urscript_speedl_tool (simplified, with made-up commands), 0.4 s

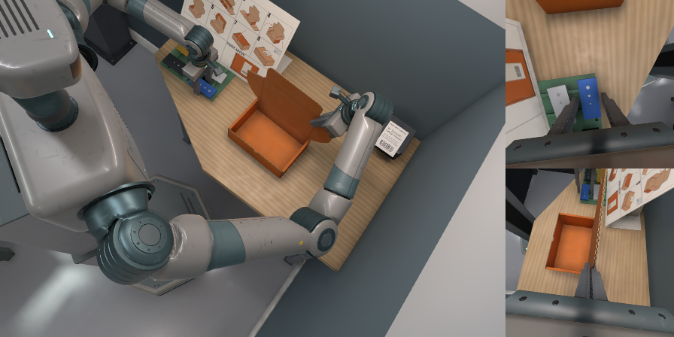R 281 1039 477, -32 91 26, 64 1 77, 2. L -85 1213 687, 0 100 0, -60 0 -80, 57. Base. Camera 2099, 8 95 29, 100 -8 0

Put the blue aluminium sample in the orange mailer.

right: speedl(in_tool([-0.001, -0.001, 0.000, 0.00, 0.00, 0.00]), a=5)
right: rq_move(255)
left: speedl(in_tool([0.000, -0.001, 0.000, 0.00, 0.00, 0.00]), a=5)
left: rq_move(244)
set_base([0.000, 0.000, 0.000])
